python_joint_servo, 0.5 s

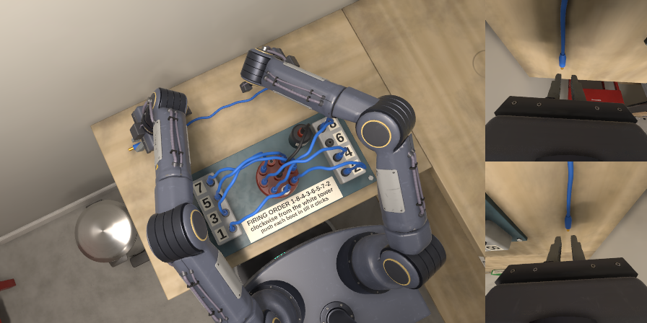R joints -7 60 15 61 -64 88 -56, 609 -199 65, 2 -55 -83, 100 3 0, 19. L joints -8 56 -1 62 -54 78 -66, 619 270 65, 2 55 -83, -100 5 0, 19. Torso joints 512. Base. Camera 296 116 1138, 14 -7 -99, -44 -90 0
right.servo_j([-0.128, 1.039, 0.266, 1.063, -1.114, 1.541, -0.972])
right.gripper.move(0.019)
left.servo_j([-0.147, 0.974, -0.021, 1.077, -0.941, 1.364, -1.145])
left.gripper.move(0.019)
torso.move(0.512)
base.move(0.000, 0.000, 0.000)

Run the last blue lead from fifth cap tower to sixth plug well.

right.servo_j([-0.140, 1.117, 0.219, 0.994, -1.138, 1.567, -0.928])
left.servo_j([-0.163, 1.054, -0.061, 1.029, -0.988, 1.363, -1.109])
